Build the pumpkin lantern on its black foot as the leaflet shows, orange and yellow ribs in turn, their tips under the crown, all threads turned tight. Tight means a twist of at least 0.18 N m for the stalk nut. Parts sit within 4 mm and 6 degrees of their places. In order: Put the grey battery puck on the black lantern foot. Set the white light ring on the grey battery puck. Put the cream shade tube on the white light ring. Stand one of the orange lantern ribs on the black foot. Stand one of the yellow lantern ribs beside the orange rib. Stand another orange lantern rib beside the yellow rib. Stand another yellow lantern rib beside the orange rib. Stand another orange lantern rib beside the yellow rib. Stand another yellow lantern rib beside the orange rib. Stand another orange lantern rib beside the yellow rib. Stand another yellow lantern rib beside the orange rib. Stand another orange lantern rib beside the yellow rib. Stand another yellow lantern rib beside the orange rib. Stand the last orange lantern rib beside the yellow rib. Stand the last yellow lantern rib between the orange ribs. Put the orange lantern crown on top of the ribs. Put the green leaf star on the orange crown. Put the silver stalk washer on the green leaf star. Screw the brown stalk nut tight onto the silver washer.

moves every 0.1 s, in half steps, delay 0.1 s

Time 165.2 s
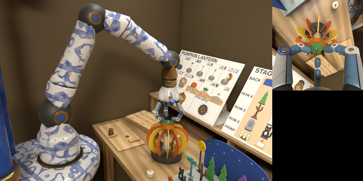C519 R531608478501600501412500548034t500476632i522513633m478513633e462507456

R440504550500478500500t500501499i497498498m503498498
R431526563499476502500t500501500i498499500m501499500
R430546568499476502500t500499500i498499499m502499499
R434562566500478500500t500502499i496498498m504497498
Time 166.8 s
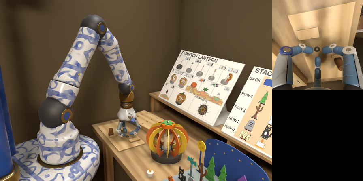C519 R487647514500600500402500518027t500478632i519511633m481511633e458516480

hold
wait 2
R500506500
R502516501
R502518501
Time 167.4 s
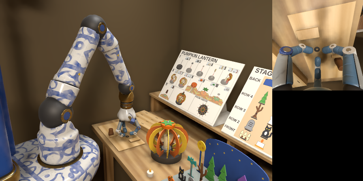C519 R487648514500600500402500518027t500478632i519511633m481511633e459516481

R500516500
R500510500
R500506500t500501500m500499500
R500504500t500505500i496498500m504497500
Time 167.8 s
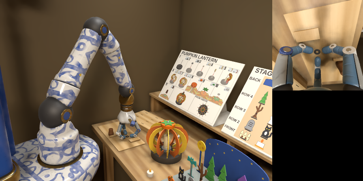C519 R487651515500600500402500518027t500478632i519511632m482511632e460518482

R500502500
hold
Rt500503501i497498501m504498501
Rt500503501i497498501
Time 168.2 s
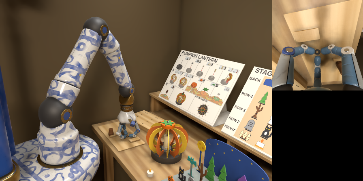C519 R487651515500600500402500518018t500483632i515509632m485508632e460518482

Rt500503501i496498501m504498501
R500502500t500504500i496498500m504498500
Rt500504500i496498500m504498500
R500502500t500501498i498499498m502499498
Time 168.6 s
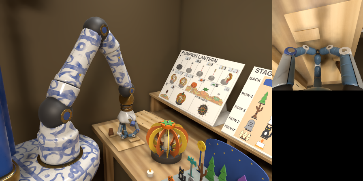C519 R487651515500600501402500518011t500486633i512507633m488507633e460518482

Rt500502497i495497496m505497496
hold
hold
R500498500t500503498
R500494500t500504498
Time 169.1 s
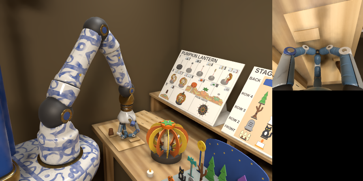C519 R487651515500600500402500518012t500486632i512507632m488507632e460518482

R500482500
R501470498
R508468493
R518468486
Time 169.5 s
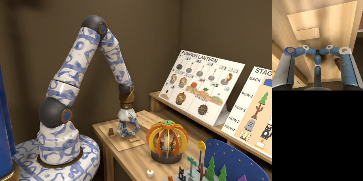C519 R487647515501600501402500518012t500486632i513507632m489507632e459516480

R533458472
R547444460
R557432453
R562424449500502500500
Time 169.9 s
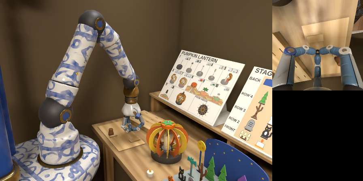C519 R494637509501600501402500518011t500486632i513507632m489507632e458511472

R565422446
R566424444499502502500
R570428442
R572434439500502500500
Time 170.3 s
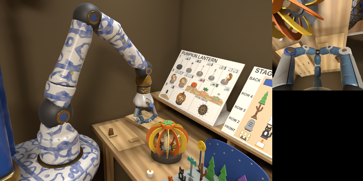C519 R508620497500600501402500519011t500486632i513507632m489507632e457506460

R574444438
R574458438498502499500
R563476445
R547492457
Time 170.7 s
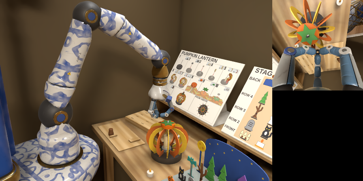C519 R525608484501600502402500520011t500486632i513507632m489507632e459505454

R528504476
R513510490
R502508497
Ri494498496m505496496
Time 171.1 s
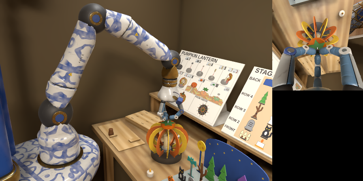C519 R532608477501600501402500521011t500486632i513507632m489507632e463507454

hold
hold
hold
hold
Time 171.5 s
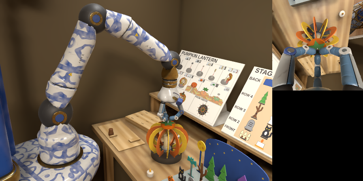C519 R532608477501600501402501521012t500486633i512507632m488506632e463507454

R503502500
R503506500
R500508500
R498508499
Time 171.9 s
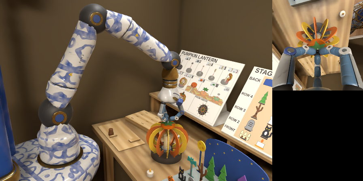C519 R532609477501600501402501521012t500486633i512507632m488506632e464507454

R500508500
R500508500e503504510
R500508500
R500506500500502500500
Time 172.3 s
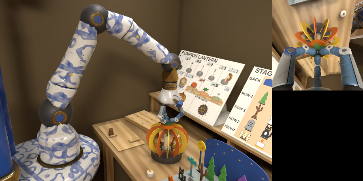C519 R532611477501600501402501521012t500486633i512507632m488506632e464508455

hold
R500500500
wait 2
Rt500502499i497499498m503499498
Rt500501500i499500500m501500500
Rt500499500i501501500m499500500
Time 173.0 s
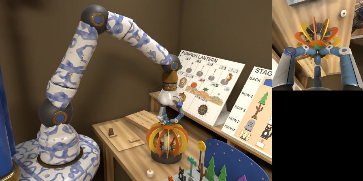C519 R532612477501600501402501521012t500486633i512507632m488506632e465508455

Rt500498500i502501500m498501500
Rt500497500i503501500m497501500
Rt500494500i505503500m494504500
hold
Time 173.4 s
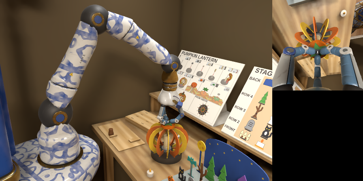C519 R532612477501600501402501521015t500484633i514508632m487507633e465508455

hold
hold
hold
R500492500
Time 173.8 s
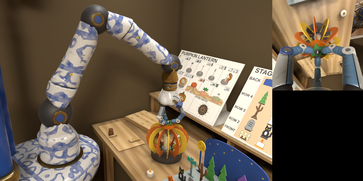C519 R532612477501600501402501521025t500479633i518510632m482510633e465508455

R500478500
R492474504t500495500i505503500m496502500
R480480513500498500500
R464492528m497502500
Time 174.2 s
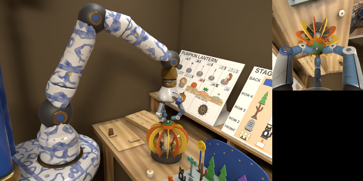C519 R531608478501600501402501521031t500476633i520512632m480511633e463507454

R442504544499496502500
R426520557499494502500
R418536561499492502500
R415546561499492502500
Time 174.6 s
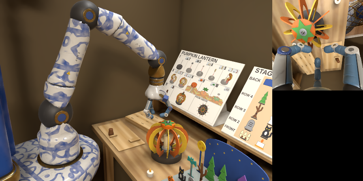C519 R517610488501600500402501518036t500474633i523513632m478513633e457505455

R414550559500490500500
R412550559502488501500
R412550555502490501500
R412550555502490501500
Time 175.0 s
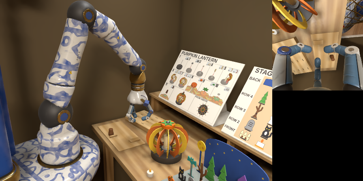C519 R498621501500600500400500510036t500474633i523513632m478513633e453505459

R411548553502488501500
R410546551502488501500
R412544549502488501500
R425538541502490501500e482512541
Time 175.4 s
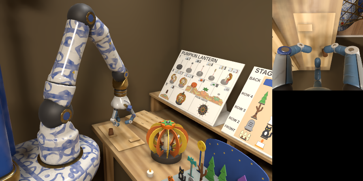C519 R478632513500600500400500501036t500474633i523513632m478513633e451507467

R443530530503492500500
R464522518
R484520508502498501500
R496516502
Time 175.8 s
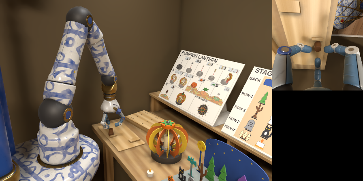C519 R467639519501600501400501496036t500474633i523513632m478513633e447509475

hold
hold
hold
hold
hold
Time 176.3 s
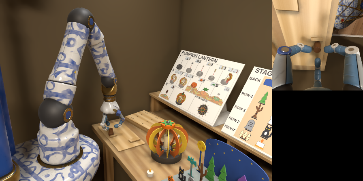C519 R466640519500600501400500496036t500474633i523513632m478513633e448510476

R500512500
R500526500
R502530501
R500528500
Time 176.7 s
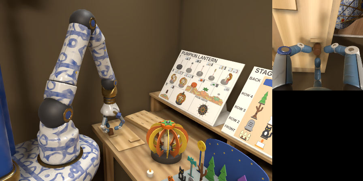C519 R466644519500600501400500496036t500474633i523513632m478513633e449511478

R500524500
R500520500t500504500i498499500m502499500
R500512500t500506500i496497500m504497500
Rm504497500
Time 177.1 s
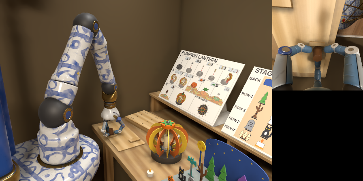C519 R466649519500600501400500496033t500476633i522513632m479512633e451514482

Rt500504500i496498500m504497500
Rt500503500i496498500m505498500
Rt500503500i496498500m505498500
Rt500500499i498499499m502499499
Rt500502497i495497496m505497496
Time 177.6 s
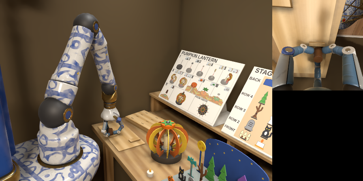C519 R466649519500600501400500496023t500481633i518510633m483510633e451515482

Rt500505495i491495493m509495493
Ri491495494
R500496500t500505498m508496495
R500484500i492496496
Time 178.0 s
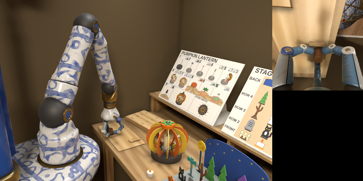C519 R466649519500600501400500496022t500481631i517510631m484509632e451515483

R501472498
R512470491
R526472485
R548468476
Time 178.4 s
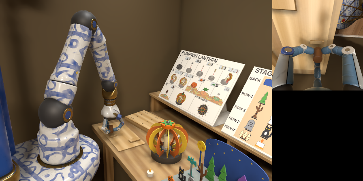C519 R467644518500600501400500496022t500481632i517510632m484508632e450512479

R566458464499498502500
R578446455
R584440450498498499500
R585436449498496499500
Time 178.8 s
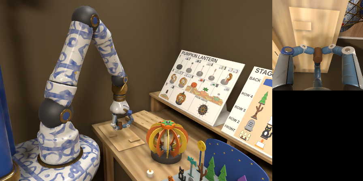C519 R481635511499600501400499495022t500481632i517510632m484508632e454508468

R585432449498496499500
R582430449498496499500
R579432447498496499500
R582436443498496499500
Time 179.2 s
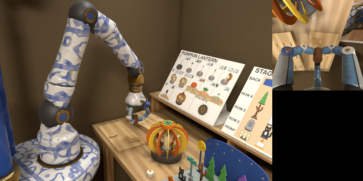C519 R500620499500600501400500492022t500481632i517510632m484508632e454504457

R584442440498494499500
R587454440e519506491
R584468440500496500500i493495495e528510499
R574482448500496500500
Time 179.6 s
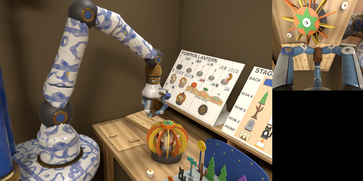C519 R518607486500600501401501489022t500481632i517510632m484508632e456504452

R558496458
R534506478
R514510491
R505508496
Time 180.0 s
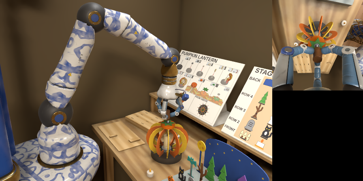C519 R531606478500600501401500487022t500481632i517509631m484508632e463506452

hold
hold
hold
hold
R500500500
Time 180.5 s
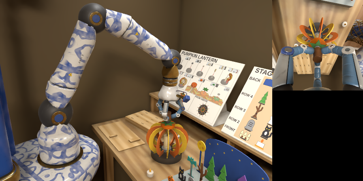C519 R532607477501600501401501487022t500481632i517509631m484508632e463507452

R502502501
R503506502
R502508501
R500508500
R500508500
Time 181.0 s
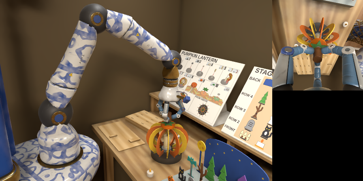C519 R532608477500600501401501487022t500481632i517509631m484508632e464507453

R500508500
R500508500
R500496500
hold
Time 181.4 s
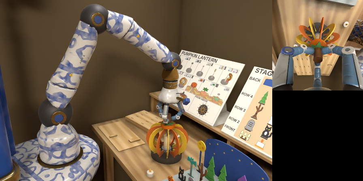C519 R532609477501600501401501487022t500482632i517510631m484509632e465507453

hold
hold
Rt500504497m507495495
hold
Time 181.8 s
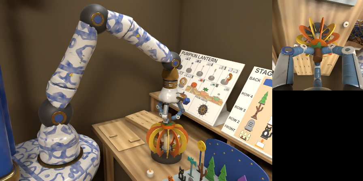C519 R532609477501600501401501487022t500481632i517509631m484509632e465507453

R502500501500510500500
R500500500500534500500
R500500500500562500500
R500502500500588500500
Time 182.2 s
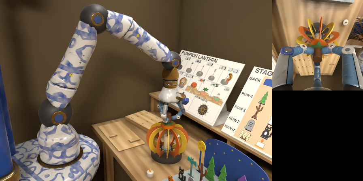C519 R532609477501600501400501498022t500481632i517509631m484508632e464507453

R500502500500604500500
R500500500500608500500
R500498500499606502500
R502498501497608500500
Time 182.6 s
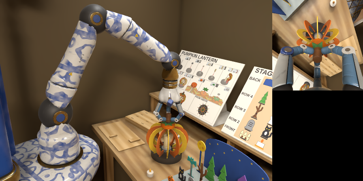C519 R532609477501600501425500566022t500481632i517509631m484508632e463507456

R500500503498606499500
R499500502500606500500
R500500500500608500500i493496497e494506525
R502500501500608500500
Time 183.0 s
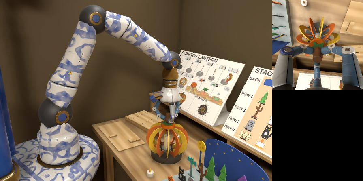C519 R532609477500600499498501600022t500480632i517509631m484507631e463508460

R502500501498608499500
R502500501498608499500
R502500501500608500500
R502500501501606498500
